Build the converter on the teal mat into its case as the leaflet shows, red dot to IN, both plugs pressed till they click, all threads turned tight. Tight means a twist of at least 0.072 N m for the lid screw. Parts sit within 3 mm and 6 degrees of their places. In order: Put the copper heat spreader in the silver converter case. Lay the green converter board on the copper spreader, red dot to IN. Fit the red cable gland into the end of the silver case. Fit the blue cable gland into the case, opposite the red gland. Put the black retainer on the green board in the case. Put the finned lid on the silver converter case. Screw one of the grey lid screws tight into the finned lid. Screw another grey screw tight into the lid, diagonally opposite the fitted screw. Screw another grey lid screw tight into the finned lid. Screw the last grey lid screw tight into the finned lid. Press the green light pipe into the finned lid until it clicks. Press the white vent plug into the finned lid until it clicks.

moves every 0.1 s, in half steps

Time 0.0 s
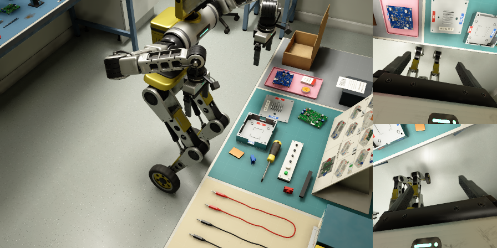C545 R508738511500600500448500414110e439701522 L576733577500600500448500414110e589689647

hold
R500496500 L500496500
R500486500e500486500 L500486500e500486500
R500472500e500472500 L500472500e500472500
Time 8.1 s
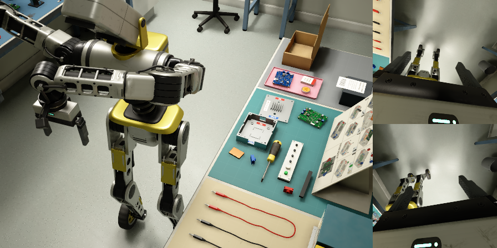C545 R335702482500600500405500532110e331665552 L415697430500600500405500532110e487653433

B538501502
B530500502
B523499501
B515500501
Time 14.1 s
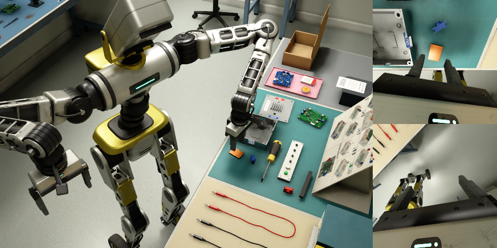C545 R426702386500600500425500434110e363665418 L547774493500600500437500422048e571690555

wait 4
L501500497
hold
hold
hold
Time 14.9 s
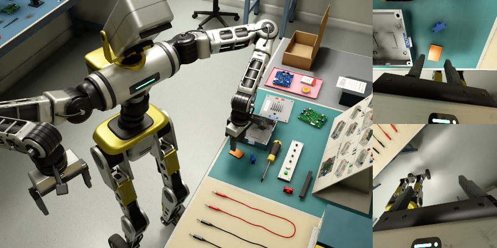C545 R426702386500600500425500434110e363664418 L547774493500600500437500422048e571690555

L500520500
L500540500499500503500
L500542500
L500534500
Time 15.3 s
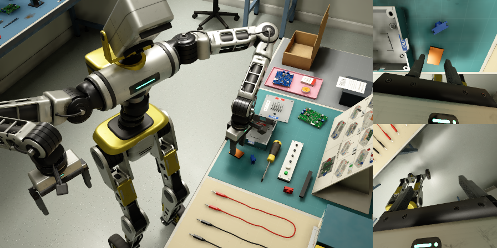C545 R426702386500600500425500434110e363664418 L547779493499600500437500422048e571693553

L500528500
L499522503e499516498
L500514500e498518501
L500508500e497518504
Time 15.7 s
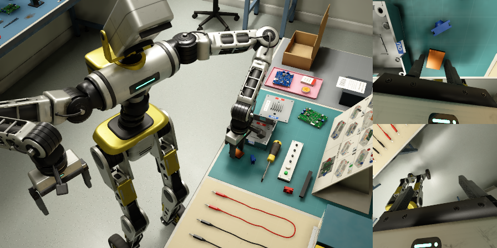C545 R426702386500600500425500434110e363664418 L547785493499600500437500422048e571696552

L500504500e498510501
hold
hold
L500500500500500500481
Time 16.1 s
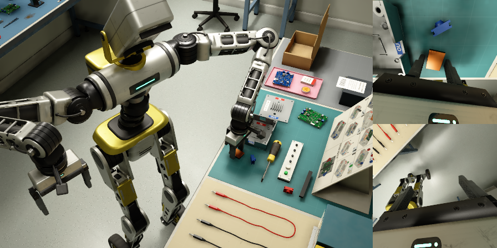C545 R425702386500600500425500434110e363665418 L547785493499600500437500422048e571697552

hold
hold
hold
hold
hold
L500500500500500500490
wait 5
L500492500
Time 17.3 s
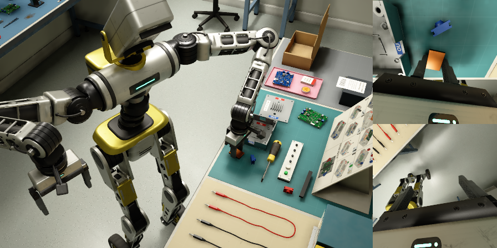C545 R426702386500600500425500434110e363665418 L547785493499600500437500422035e571697552

L501480502
L500466500
L501458502500502500500
L511456513500514500500
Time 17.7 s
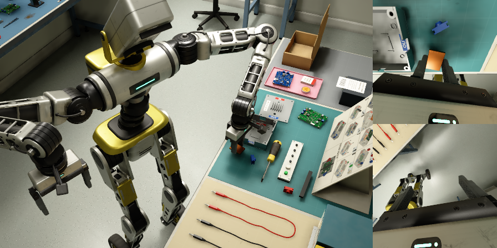C545 R426702386500600500425500434110e363665418 L547778494499600500436499423035e571695555

L523462529500532500500
L537472544500558500500
L549480556501582497500
L555490562501594497500
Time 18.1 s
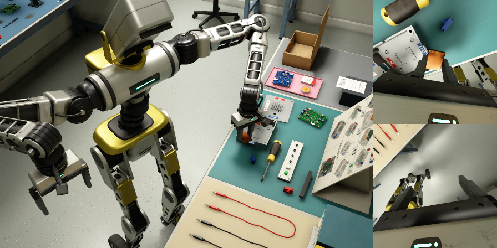C545 R426702386500600500425500434110e363665418 L556772504500600500408500462035e565693569

L556496564502596499500
L555502562500594500500
L551506560499590498500
L541512547499574498500
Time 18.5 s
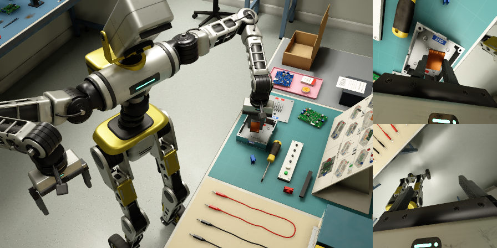C545 R426702386500600500425500434110e363665418 L567773517500600499404500527035e556695584

L526514530502550499500
L513510514502528499500
L504504503
hold
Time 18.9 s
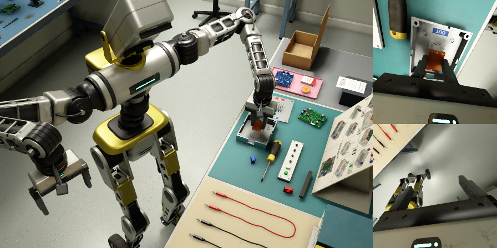C545 R426702386500600500425500434110e363665418 L570775520500600500410500544035e554695586

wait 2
L500502500
L497508499
L497528499
L500544500
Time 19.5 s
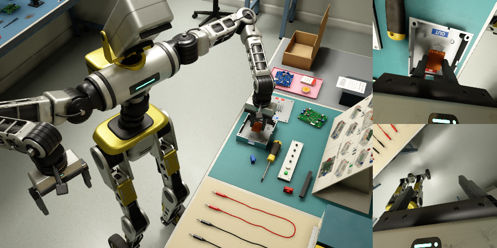C545 R425702386500600500425500434110e363665418 L569778520500600500410500544035e555695585

L503538501
L500524500
L500514500500498500500
L500508500
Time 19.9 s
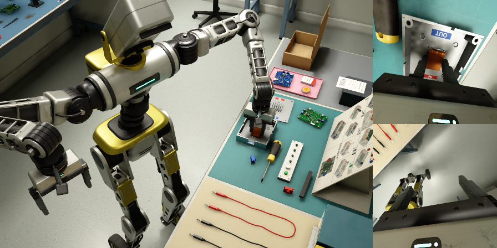C545 R426702386500600500425500434110e363665418 L569784520500600500410500543035e557696582

L499504498
hold
hold
L500500500
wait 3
L500500500500500500510
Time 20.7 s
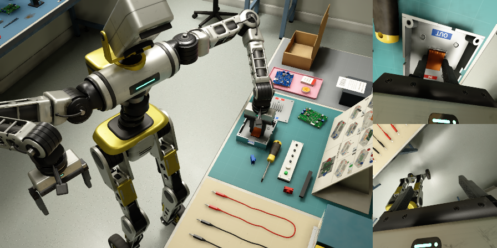C545 R425702386500600500425500434110e363665418 L570784520500600500410500543035e557696582

L500500500500500500506
hold
hold
hold
hold
